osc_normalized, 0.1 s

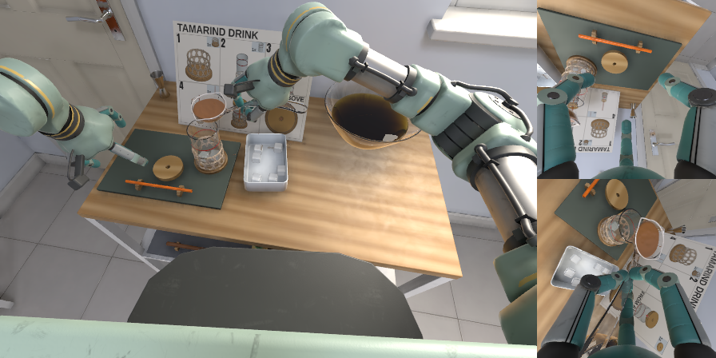R 549 78 241, 32 51 -80, 93 1 37, 0, tips 0 -5 145, 11 7 145, -5 3 145. L 451 347 198, 42 3 -90, -53 82 -22, 100, tips 0 58 147, 50 -29 147, -50 -29 147. Base. Head 3 56. Camera 98 6 628, 56 3 -83, 5 -100 0

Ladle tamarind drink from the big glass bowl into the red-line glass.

[-0.015, 0.010, -0.005, -0.029, -0.060, 0.002, 0.45, 0.000, 0.000, 0.000, 0.000, 0.000, 0.000, 0.000, 0.000, 0.000, 0.000, 0.000, 0.000, 0.000, 0.000, 0.000, -0.41, 0.000, 0.000, 0.000, 0.000, 0.000, 0.000, 0.000, 0.000, 0.000, 0.000, 0.000, 0.000, 0.000, 0.000]
